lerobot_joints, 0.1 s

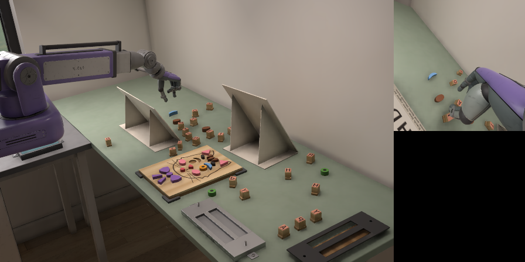R joints -19 78 52 2 -40 -4, 647 229 136, 3 0 -100, 93 37 2, 17, tips 15 22 121, 15 73 123, 6 36 86, -9 32 78, -18 33 70. Torso joints 702. Base. Camera -84 -1622 883, 37 83 -42, 89 -45 -9
{"j1.pos": -19.2, "j2.pos": 78.4, "j3.pos": 52.4, "j4.pos": 1.6, "j5.pos": -40.1, "j6.pos": -3.6, "grip.pos": 19, "thumb_x.pos": 15.4, "thumb_y.pos": 22.1, "thumb_z.pos": 121.5, "index_x.pos": 14.9, "index_y.pos": 73.1, "index_z.pos": 122.6, "middle_x.pos": 5.8, "middle_y.pos": 35.9, "middle_z.pos": 86.5, "ring_x.pos": -8.5, "ring_y.pos": 31.6, "ring_z.pos": 78.3, "little_x.pos": -18.4, "little_y.pos": 32.6, "little_z.pos": 70.1, "t1.pos": 702.3, "forward.pos": 0.0, "left.pos": 0.0, "turn_left.pos": 0.0}

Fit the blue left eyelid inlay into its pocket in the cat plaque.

{"j1.pos": -19.1, "j2.pos": 78.4, "j3.pos": 52.0, "j4.pos": 1.8, "j5.pos": -40.0, "j6.pos": -3.7, "grip.pos": 19, "thumb_x.pos": 15.5, "thumb_y.pos": 22.0, "thumb_z.pos": 121.5, "index_x.pos": 14.8, "index_y.pos": 73.1, "index_z.pos": 122.6, "middle_x.pos": 5.7, "middle_y.pos": 36.0, "middle_z.pos": 86.6, "ring_x.pos": -8.6, "ring_y.pos": 31.6, "ring_z.pos": 78.1, "little_x.pos": -17.6, "little_y.pos": 32.5, "little_z.pos": 69.7, "t1.pos": 702.3, "forward.pos": 2.8, "left.pos": 17.4, "turn_left.pos": 0.0}
